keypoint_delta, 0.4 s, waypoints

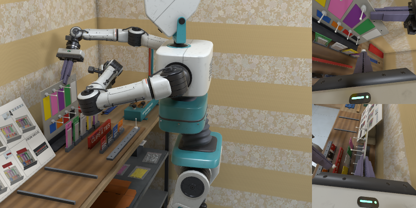R -446 544 1798, -18 79 -58, -96 0 30, 6. L -295 592 1787, -45 63 63, -10 -74 66, 3. Base. Camera 1623, 0 34 94, 100 -1 0

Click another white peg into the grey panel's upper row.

R499511499496502505508502502 L450495500466446508456441516 B500500500
